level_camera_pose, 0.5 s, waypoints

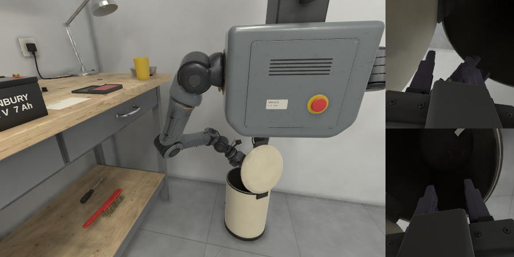R 343 684 969, -10 99 -7, 22 9 97, 45. L 290 619 895, 74 66 -16, -33 55 77, 45. Base. Camera 1052, -1 39 92, 100 3 0
R586671492490599493522509597045 L572655474574566484467555577045 B500500500

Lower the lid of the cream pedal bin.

R591668495 L573643475578561484472557578045
